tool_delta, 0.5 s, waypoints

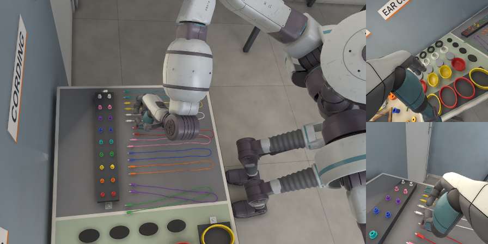R 29 1034 544, -43 90 2, -14 -9 99, 1, tips 24 42 133, 27 74 135, 9 54 93. L 377 815 -39, 0 100 0, 99 0 11, 119, tips 21 14 152, 30 -130 154, 6 -130 154. Base. Camera 1068, 17 87 46, 98 -19 0

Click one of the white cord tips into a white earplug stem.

R508500506500500500500t500500500i500500500m499500501 L500500500 B500500500
